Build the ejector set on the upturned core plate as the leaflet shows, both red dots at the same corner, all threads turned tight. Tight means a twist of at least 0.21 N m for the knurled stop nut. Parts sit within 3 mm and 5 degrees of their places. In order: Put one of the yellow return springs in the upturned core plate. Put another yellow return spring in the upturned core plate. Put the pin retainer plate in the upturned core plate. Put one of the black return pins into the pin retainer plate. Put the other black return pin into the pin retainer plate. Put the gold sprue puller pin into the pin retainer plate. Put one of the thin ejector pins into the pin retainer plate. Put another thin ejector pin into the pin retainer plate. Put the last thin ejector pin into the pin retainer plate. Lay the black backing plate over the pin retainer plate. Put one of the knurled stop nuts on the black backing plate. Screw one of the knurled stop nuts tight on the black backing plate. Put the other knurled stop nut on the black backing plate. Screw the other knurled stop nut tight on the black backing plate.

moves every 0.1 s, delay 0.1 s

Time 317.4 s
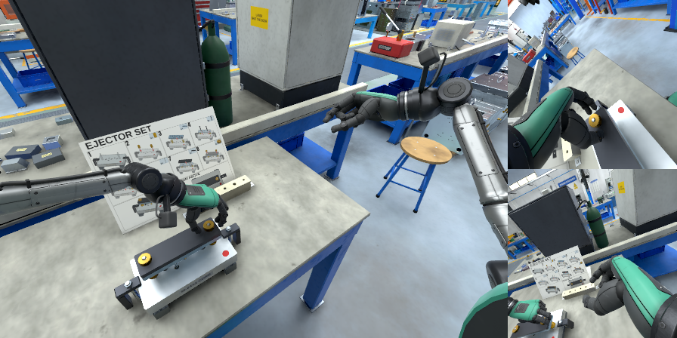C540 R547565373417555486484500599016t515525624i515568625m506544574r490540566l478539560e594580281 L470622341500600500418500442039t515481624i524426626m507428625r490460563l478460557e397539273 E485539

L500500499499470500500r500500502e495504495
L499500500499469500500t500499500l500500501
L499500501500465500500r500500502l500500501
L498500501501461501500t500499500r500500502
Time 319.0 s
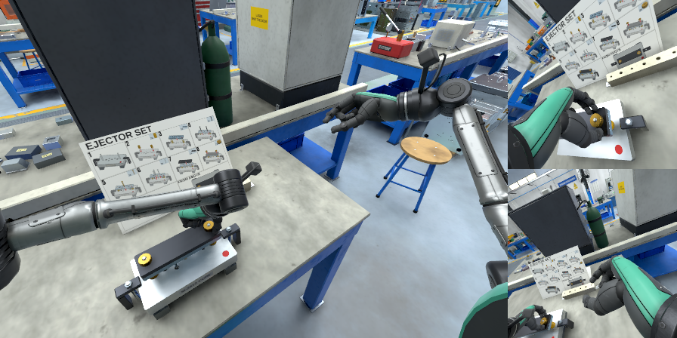C540 R547565373417555486484500599016t515525624i515568625m506544574r490540566l478539560e595580281 L470622341501600500582499443036t515479624i524428626m507428625r490460566l479461560e419555283 E485539

L500500501500501501500t500495500i500505500m500505500
L499500501500503500500i500506500
Lt500495500i500506500m500505500
Lt500501500i500506500m500505500
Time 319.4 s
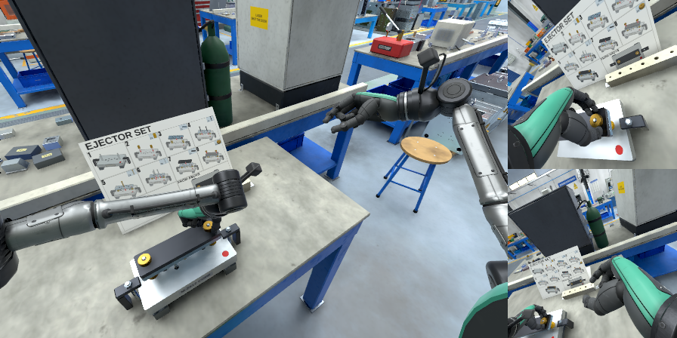C540 R547565373417555486484500599016t515525624i515568625m506544574r490540566l478539560e594580281 L469622341501600500580499440028t515476625i524433626m506433625r490460566l479461560e418555283 E485539

Lt500501500i500506500m500505500
Li500506500m500505500
L500500500500501500500i500506500m500505500
L501500500500504500500t500499500i500501500m500505500
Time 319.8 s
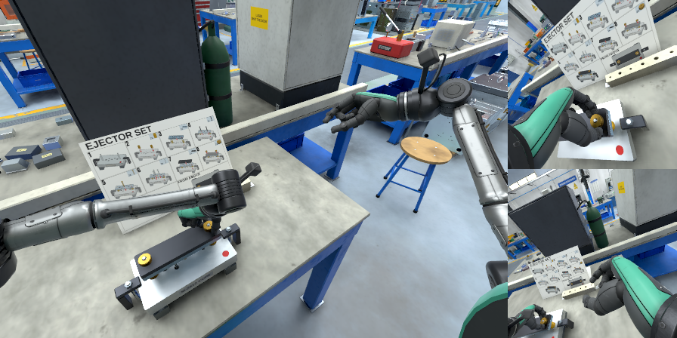C540 R547565373417555486484500599016t515525624i515568625m506544574r490540566l478539560e594580281 L469622341501600500580499440023t515477625i524439626m506439625r490460566l479461560e418555283 E485539

L501500500500515500500i499500499m500505500
L501500499500528500500t500494499i499505499m500501499e479489494
L501500500500541500500t501488498i499509498m500503498r500500498l500500498
L502500500500550499500t501485496i499511497m499505497r500500497
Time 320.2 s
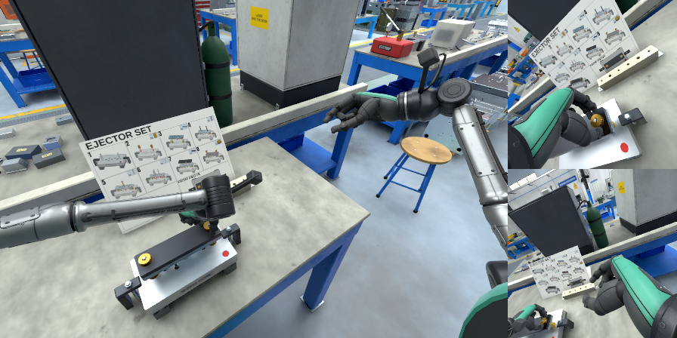C540 R547565373417555486484500599016t515525624i515568625m506544574r490540566l478539560e594580281 L469622342500600500551500414021t515476625i524439626m506441625r490460566l479461559e409551280 E485539

L502501499500553499500r500500497l501500497e465484481
L502501499500552499500t501484496i498511496m500507497r500500497
L502501498500547499500t501483496m500507497r500500497l501500497
L502501497499542499500t502482496i497512496r500500497e487484492
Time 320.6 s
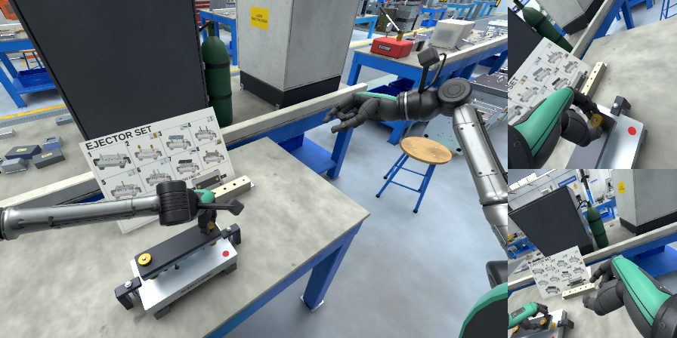C540 R547565373417555486484500599016t515525624i515568625m506544574r490540566l478539560e595580281 L470622342500600500478500402019t514475624i525440626m506441625r490460562l480461556e397545273 E485539

L502501497499538499500r500500497l500500498
L501501497499533499500m500508496r500500497l500500498
L501501497499530499500
L501501497500528499500t503484496m500509496r499499498l500499498
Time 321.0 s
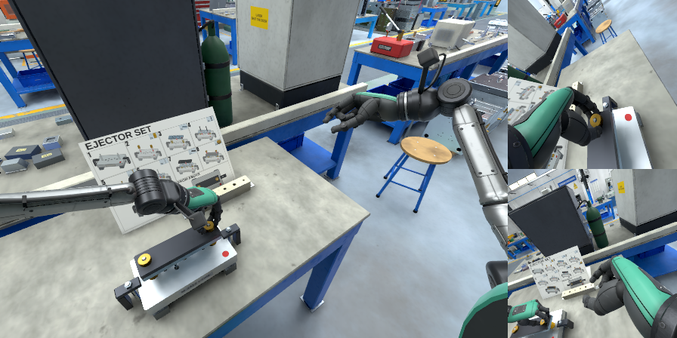C540 R547565373417555486484500599016t515525624i515568625m506544574r490540566l478539560e594580281 L470622342501600500433500426019t514474624i524439626m506440625r491460558l479461553e396538273 E485539

L501501497500528499500
L501500497499529500500
L500500497499532500500r500499499l500499499
L501500496499536500500
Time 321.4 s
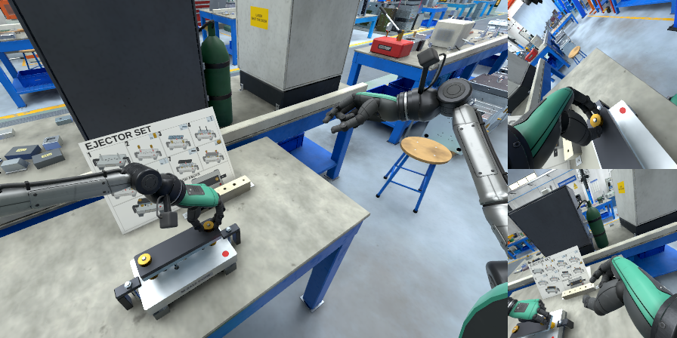C540 R547565373417555486484500599016t515525624i515568625m506544574r490540566l478539560e594580281 L470622342500600500408500461020t515474625i524439626m506440625r490459557l479460552e397545273 E485539

L500500496499542499500e522519512
L500500496499547499500i498513495r500498499l500499499e532513518
L500500497500550500500e543508524
L499499497500549500500
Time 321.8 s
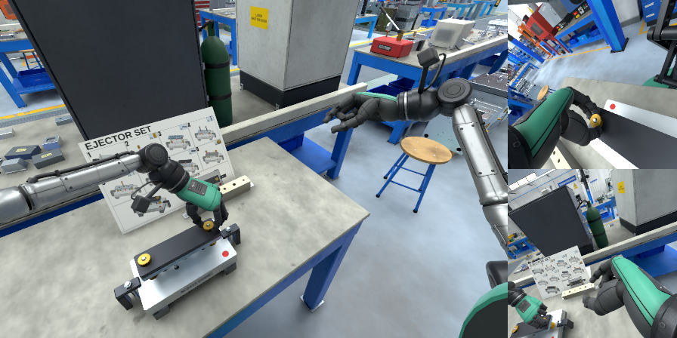C540 R547565373417555486484500599016t515525624i515568625m506544574r490540566l478539560e594580281 L470622341501600501404501527019t514474625i525440626m506440625r490457556l478458551e410551280 E485539

L499499497499532500500
hold
hold
Lt504482495i497511496
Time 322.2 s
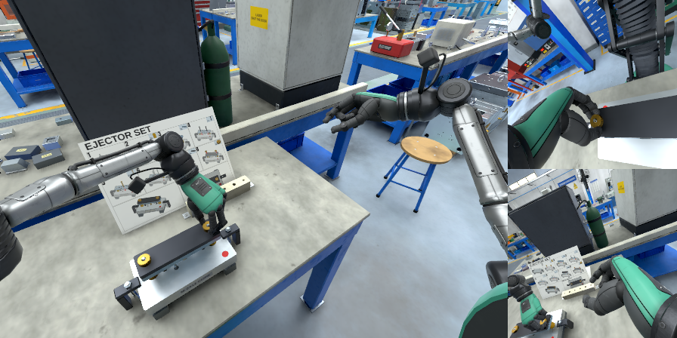C540 R547565373417555486484500599016t515525624i515568625m506544574r490540566l478539560e594580280 L470622341501600500415501553019t514475625i525440626m506441625r490457556l478458550e419552284 E485539

Lt503487497i497509498m499506498
L499499498500498500500t501495499i499503499m500502499
L499499499500495500500t500501500i501500500m500499500
L499499499499489500500t501501500i501499500
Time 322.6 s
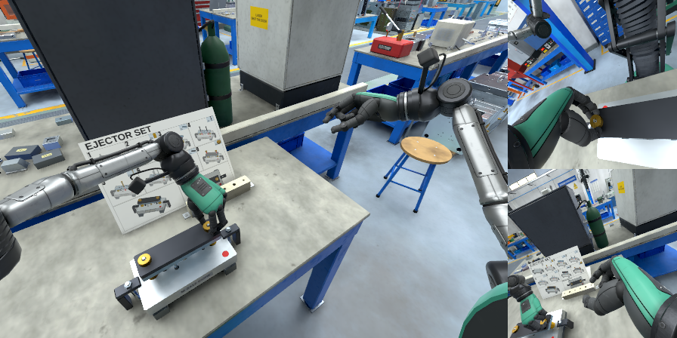C540 R547565373417555486484500599016t515525624i515568625m506544574r490540566l478539560e594580281 L470622341501600500413501550021t513476625i525440626m506439626r490457556l478458550e418552283 E485539

L499499499499482500500t501502500i500498500m500498500
L499500500500470500500t501502500i500497500m500498500e468496486
L499500500500459500500t501505499i500493499m500493499r500501502l500501501
L500500500500456500500t501506500i500488499m500489499l501503503
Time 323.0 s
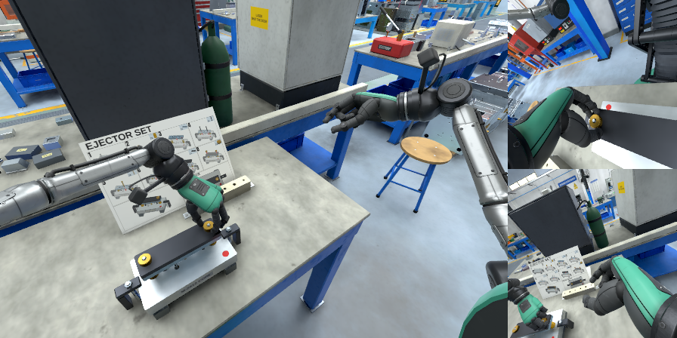C540 R547565373417555486484500599016t515525624i515568625m506544574r490540566l478539560e594580281 L470622341500600500401500511028t514479624i525436626m506435625r490457556l478458551e406551278 E485539

L500500500500458500500t501502500i499487499m500489499r500502506l500501504e471485484
L501499500500462499500t500498500m500496500r500501504l500501503
L501499500500465499500i499497500l501501505
L500500500500468499500t500497500i499502500r500500502l501501504
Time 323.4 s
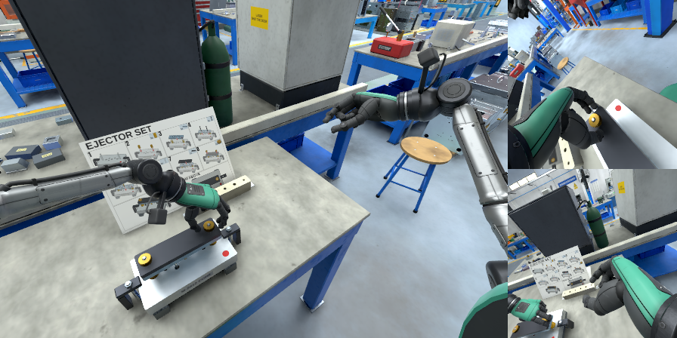C540 R547565373417555486484500599016t515525624i515568625m506544574r490540566l478539560e594580281 L470622341500600500410500455040t514480624i524424625m506427625r490459561l478461556e397543273 E485539

L499500500500470500500i500503500l501500504
L500500499499471500500t501499500r500500502l500500502e500485501
L501500500500472500500r500500502
L500500501500469500500r500500502
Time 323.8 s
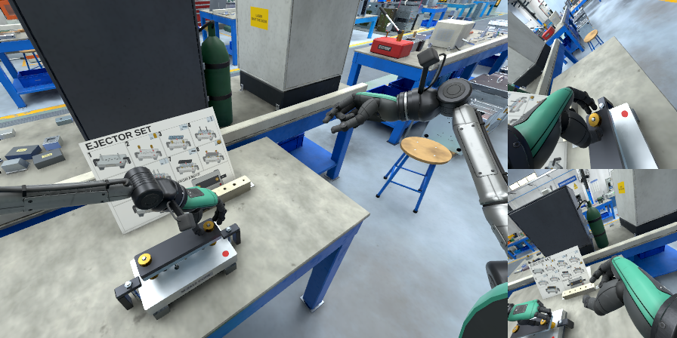C540 R547565373417555486484500599016t515525624i515568625m506544574r490540566l478539560e594580281 L470622341501600499437500422037t515478624i524427625m506427625r490459564l479461559e396537273 E485539

L499500501500466500500m500501500r500500502
L498500501500460501500t500498500
L497500501500455501500t500493499i499502500m499506499r500500499l500499499
L496500501500452501500t501491499i499503500m498510498r500500497l501500497e519517512
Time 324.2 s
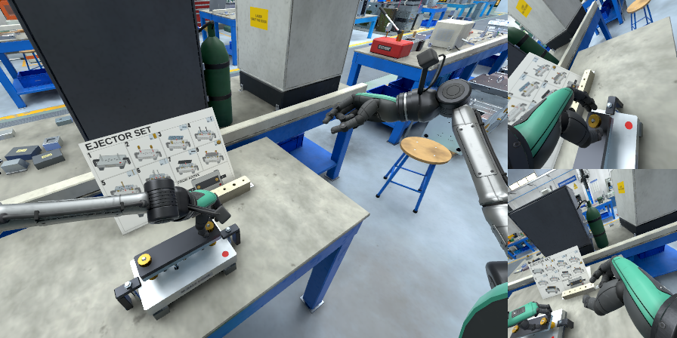C540 R547565373417555486484500599016t515525624i515568625m506544574r490540566l478539560e594581281 L471622341502600499489499401038t515476624i524427625m509419627r490459565l479461559e398545274 E485539

L493501500500449502500t501492499i499503500m497512497l501500497e527514517
L497500499500448501500t499504501i500499501m500506499r500500502l500500502e534514519
L499499500499448501500t499505500r500500502l500500502
L500500500499449501500t500505500r500500502e542511518
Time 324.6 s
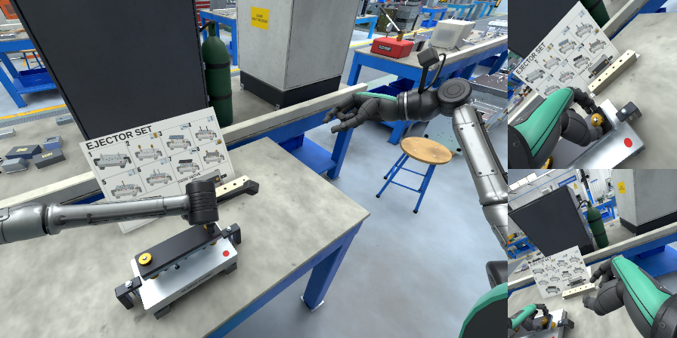C540 R547565373417555486484500599016t515525624i515568625m506544574r490540566l478539560e595580281 L469622342502600500560499420035t515478624i523428626m506428625r490459565l479461559e411551281 E485539

L501501499499452501500r500500501l500500501
L501499498499468501500t501500500m500499500
L500500498498487501500t500499500
hold
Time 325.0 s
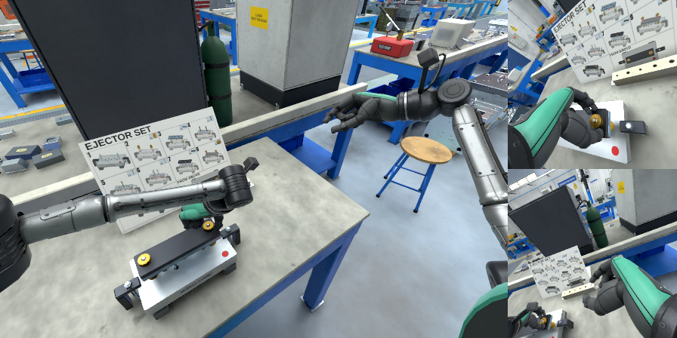C540 R547565373417555486484500599016t515525624i515568625m506544574r490540566l478539560e594580281 L469622341501600500590499457037t515480624i523428626m507428625r490459566l479461560e422554284 E485539

Lt500499500
hold
L501500500500501500500t500495500i500506500m500505500
L500500499500502500500
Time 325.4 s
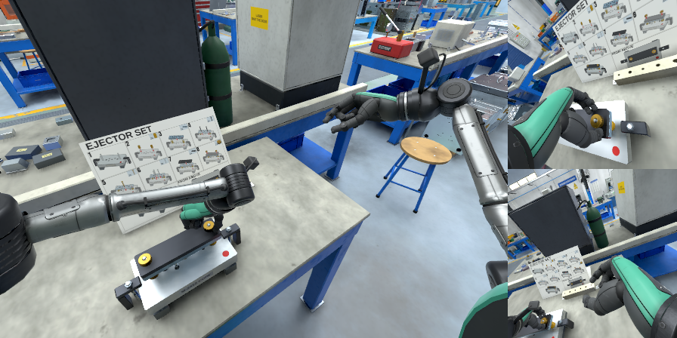C540 R547565373417555486484500599016t515525624i515568625m506544574r490540566l478539560e594580281 L469622341501600499590499456034t515478624i523429626m507429625r490459566l479461560e422554284 E485539

L500500499500502500500t500496500i500507500m500505500
Lt500501500i500507500m500505500
L500500500500501500500i500507500m500505500
Li500507499m500505500
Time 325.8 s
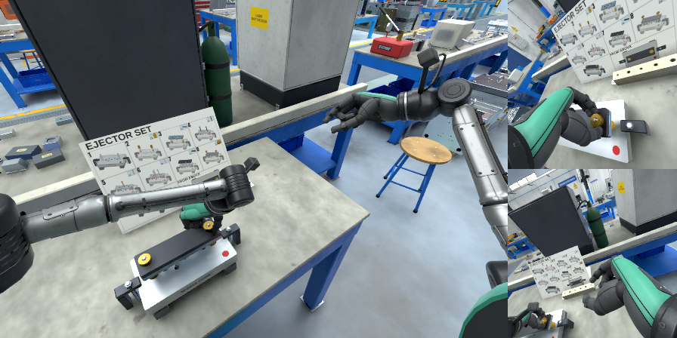C540 R547565373417555486484500599016t515525624i515568625m506544574r490540566l478539560e594580281 L469622341501600500589499455025t515477624i524437626m507436625r490459566l479461560e422554284 E485539

L500500500i500501499m500505500
L500500499500502500500m500505500
L501500499500509500500m500505500e492494499
L501500500500521500500t500495499i500503499m500502499
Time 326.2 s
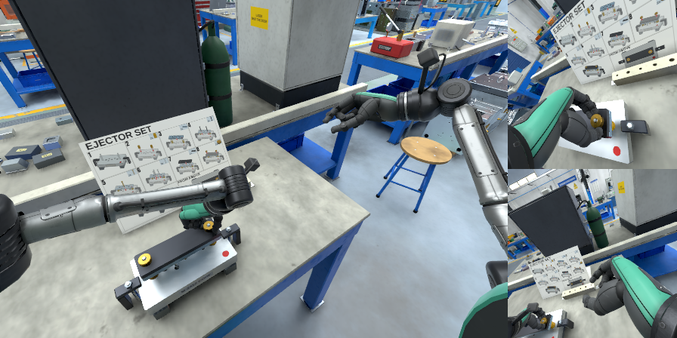C540 R547565373417555486484500599016t515525624i515568625m506544574r490540566l478539560e594580281 L469622341500600500586499449023t515477624i524437625m507440626r490459566l479461560e421553284 E485539

L501500500500534499500t501489498i499507499m499504498r500500498l500500498
L501500501500544499500t501483496i499509497m499506496r500500497l501500497e466485488
L501500501500550499500t501483496i498510497m500508496
L502500500500552499500t501483496i498511497r500500497l501499497e465485482
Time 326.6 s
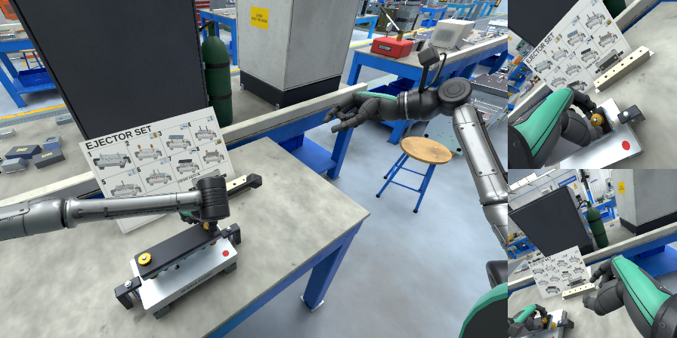C540 R547565373417555486484500599016t515525624i515568625m506544574r490540566l478539560e595580281 L469622342500600499541499409020t515475624i524438625m506441625r491459563l479461557e408547280 E485539

L502500499500550499500r500500497
L503500498500546499500l500500498e477487485
L503501498500542499500r499500497l500500498
L503501497500538499500e492485495
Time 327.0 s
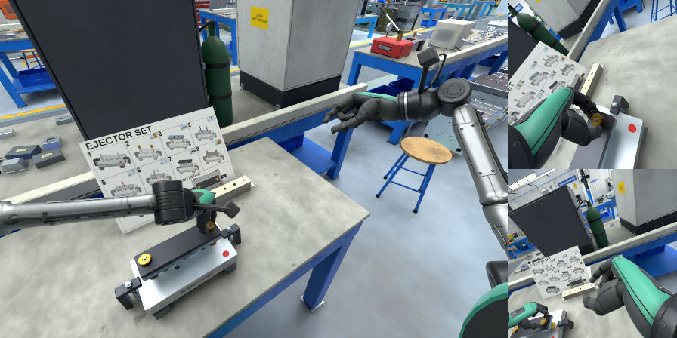C540 R547565373417555486484500599016t515525624i515568625m506544574r490540566l478539560e595580281 L470622342500600500473500404020t515474624i524438626m507441625r490460560l479460554e397541273 E485539

L502501496499534499500m499509496r500499497l500499498
L502501496499530499500
L502501496499527499500
L501501497499526499500r499499499l500499499
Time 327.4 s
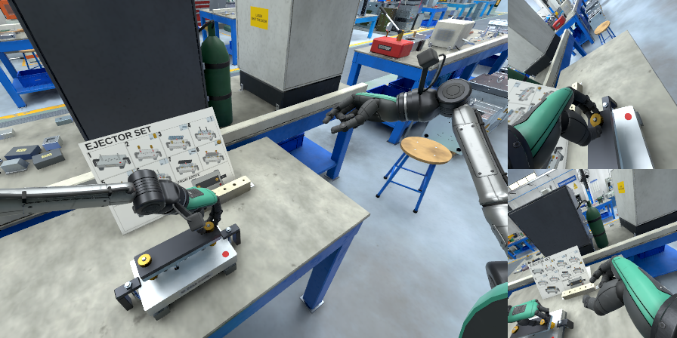C540 R547565373417555486484500599016t515525624i515568625m506544574r490540566l478539560e594580280 L470622342501600500432501426020t514473624i524438626m506440625r490459557l479459552e397535273 E485539

L502501497499526499500
L502500496500527500500
L501500496499530500500r500499499l500499499
L501500496499533500500
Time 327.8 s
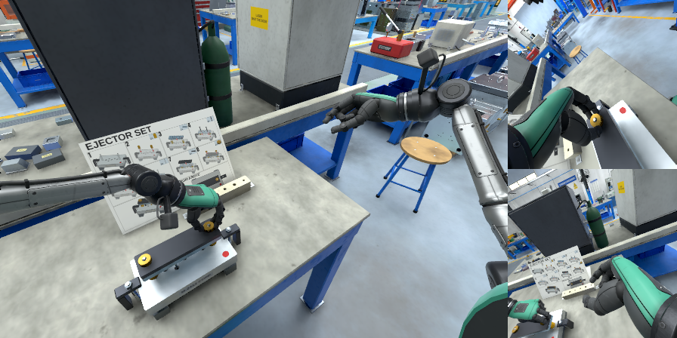C540 R547565373417555486484500599016t515525624i515568625m506544574r490540566l478539560e594580280 L470622342500600501409501459019t514474624i524438626m506440625r490458557l478458551e397543273 E485539

L501500496499538499500e518520510
L501500496499542499500e527515516
L500499496499546500500e537511521
L500499496499550500500e547508523
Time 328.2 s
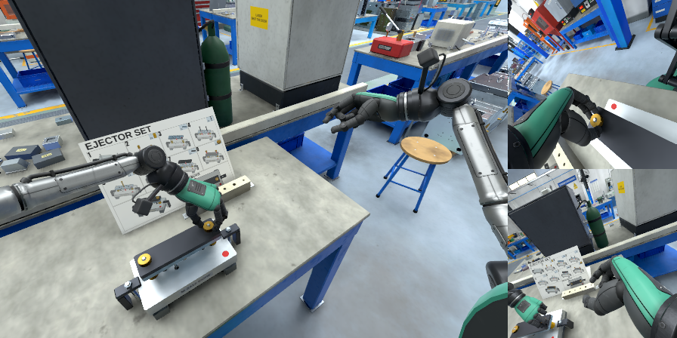C540 R547565373417555486484500599016t515525624i515568625m506544574r490540566l478539560e594580281 L470622341501600501402501519019t514474624i524438626m506440625r490457556l478458551e408550279 E485539

L500499496499540500500e542504519
L500499496499520500500
L499499497
Lt503483495m500508497
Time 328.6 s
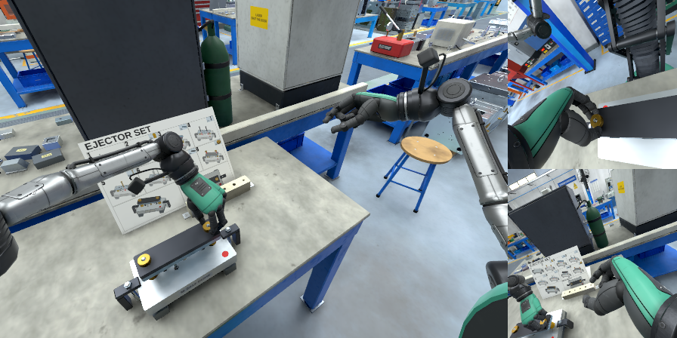C540 R547565373417555486484500599016t515525624i515568625m506544574r490540566l478539560e594580280 L470622341502600500415501553019t514475624i523439626m506441625r490457556l478458551e419551284 E485539

hold
Lt503484496m500507497
L499499498499498501500t502493499i499504499m500503499
L499499498499496501500t500501500i500499500m500500499
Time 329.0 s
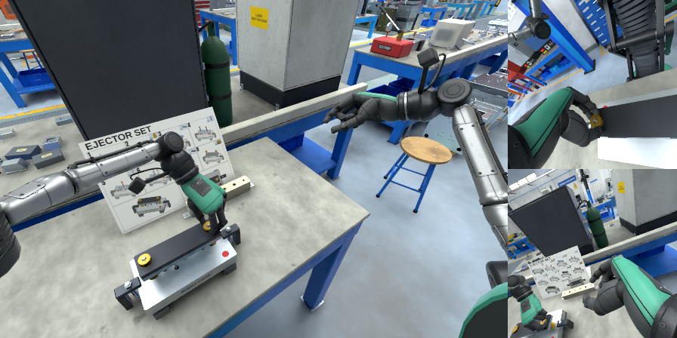C540 R547565373417555486484500599016t515525624i515568625m506544574r490540566l478539560e594580280 L470622341501600500415501552020t514475624i523439626m506441626r490457556l478458551e419551284 E485539

L499499498499491500500i500499500m500499500
L499499498499485500500t501501500i500498500m500498500
L499499499499474500500t501502500i500498500m500498500
L500500499500462500500t501504500i500496500m500497500e462494482
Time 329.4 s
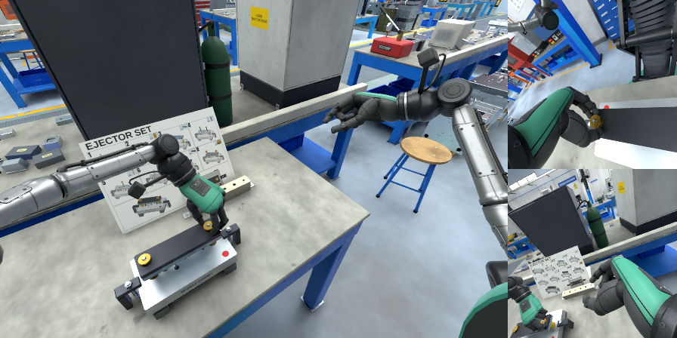C540 R547565373417555486484500599016t515525624i515568625m506544574r490540566l478539560e594580281 L470622341501600500405501531025t514477624i523437626m506437626r490457556l478458551e412551281 E485539

L500500499500457500500t501506500i500490500m500488499r500500503l501502503
L499500500499458500500t501503500i500490499m500487499r500501504l501503504
L500500500499461499500t501499500i500491499m500491499r500502507l500501503e478483488
L500500500500464500500m500499500l500501502
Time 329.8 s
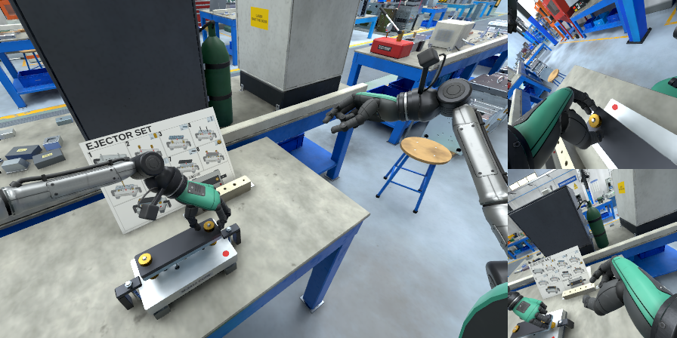C540 R547565373417555486484500599016t515525624i515568625m506544574r490540566l478539560e595580281 L470622341500600500404500471040t515481624i523427625m506425625r490459561l478460554e399546274 E485539

L500500500500468500500t500497500i501500500m501502500r500499503l500500502
L500500500500471499500i500502500r500500502
L500500500500472500500i500503500m500502500r500500502l500500502e501478502
L500500499499473500500t501499500r500501502e499494499
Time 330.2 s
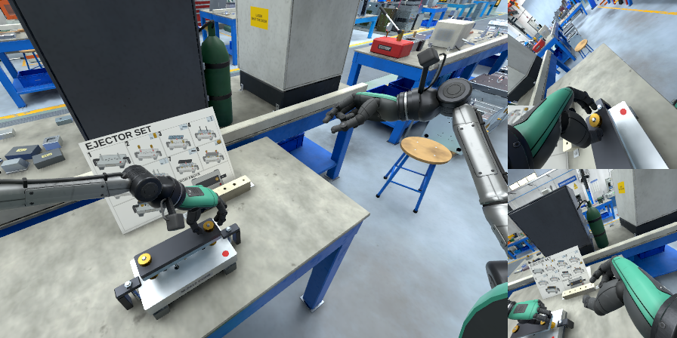C540 R547565373417555486484500599016t515525624i515568625m506544574r490540566l478539560e594580281 L470622341501600500426500433036t514479624i524427625m507427625r490459565l478460557e397535274 E485539

L500501500499472500500l500500502e496513496
L499500501500469500500l501500502
L499500501500464501500
L499500501500459501500
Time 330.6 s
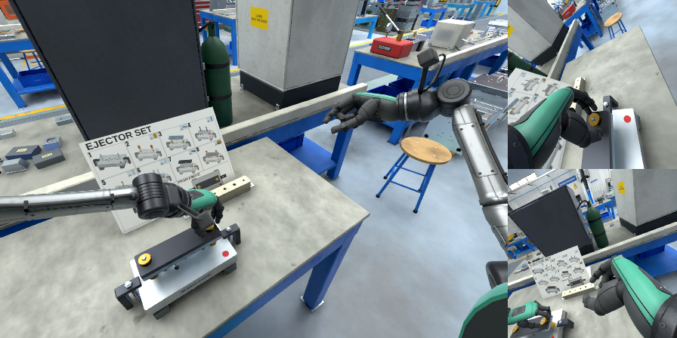C540 R547565373417555486484500599016t515525624i515568625m506544574r490540566l478539560e594580281 L470622341501600499463499407035t515478624i524428625m506428625r490460566l479460559e396541273 E485539

L499500502500454501500t500501500e515516510
L499500501500451501500
L499500500500450501500e530514518
L499500500500449501500
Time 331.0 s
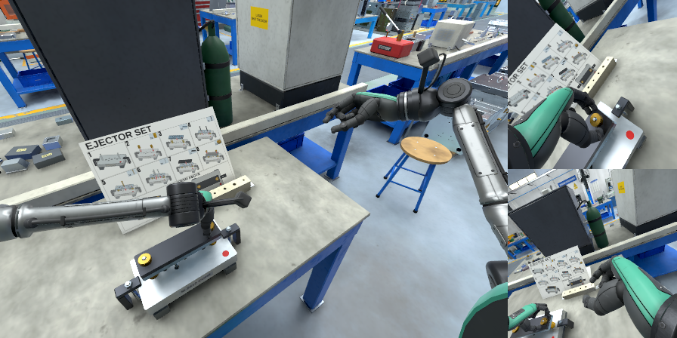C540 R547565373417555486484500599016t515525624i515568625m506544574r490540566l478539560e594580281 L470622341502600500532499405036t515479624i524428625m506428625r490460566l479460559e405548278 E485539

L499500500499457502500
L500503498499472501500
L500503498499485501500
L499502498499494501500
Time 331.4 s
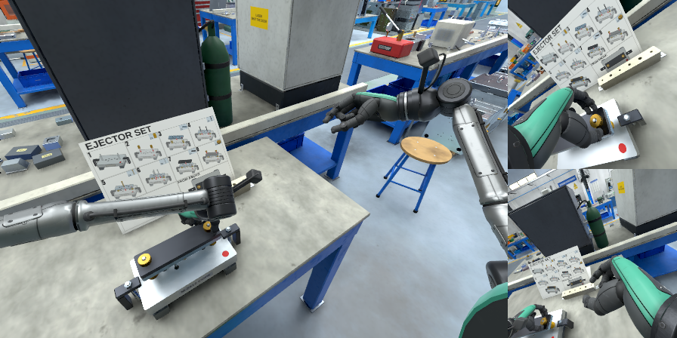C540 R547565373417555486484500599016t515525624i515568625m506544574r490540566l478539560e594580281 L469622342502600501571499429036t514479624i524428625m506428625r490460566l479460559e414553282 E485539

Lt501500500
Lm500499500
Lm500499501
L500501499499501500500t500495500i500504500m500504500
L500499499499502500500e499495501
L500498499499502500500i500504500m500505500
